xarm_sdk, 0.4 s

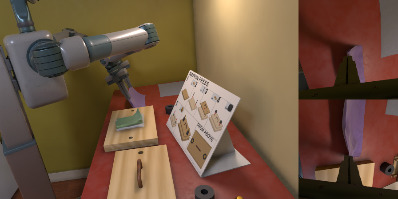R 483 69 90, 25 -16 -95, 74 -60 30, 2. L 602 262 90, 26 -15 -95, 82 -49 30, 2. Base. Camera -67 -1121 565, 47 81 -36, 83 -54 -14
right.set_servo_cartesian([483.1, 68.9, 90.2, 162.8, -2.1, 51.5])
right.set_gripper_position(13)
left.set_servo_cartesian([601.6, 262.3, 89.9, 162.6, -0.2, 59.0])
left.set_gripper_position(12)
base.move(0.0, 0.0, 0.0)

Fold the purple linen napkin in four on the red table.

right.set_servo_cartesian([454.2, 86.4, 62.5, 155.9, -3.9, 49.9])
right.set_gripper_position(0)
left.set_servo_cartesian([572.4, 280.7, 61.5, 155.6, 0.1, 59.1])
left.set_gripper_position(0)
base.move(0.1, 0.1, 0.0)
